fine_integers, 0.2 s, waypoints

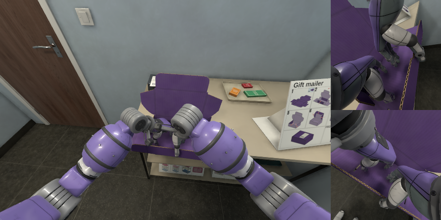R 408 -18 861, -38 2 -92, 92 -5 -38, 69, tips 13 21 124, 21 105 125, 2 104 128, -12 107 122. L 472 45 837, 0 -1 -100, -69 73 -1, 39, tips 16 -9 124, 22 -87 127, 5 -40 64, -10 -38 59. Base. Camera 146 7 1359, 70 6 -71, 9 -100 0
40780,-1783,86110,-20561,-19466,3833,6886,1346,2055,12420,2100,10487,12451,226,10395,12793,-1221,10685,12173,47185,4495,83742,11577,-29182,209,3932,1614,-945,12417,2197,-8724,12686,536,-4031,6379,-1001,-3794,5911,0,0,0

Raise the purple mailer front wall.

40551,-1902,84926,-20382,-19359,4083,6414,246,2555,12220,2184,10595,12474,226,10295,12893,-1213,10606,12168,46888,4791,82333,11508,-29058,-436,3763,1680,-910,12418,2127,-8299,12724,534,-4033,6372,-995,-3760,5876,-13,-1,-1
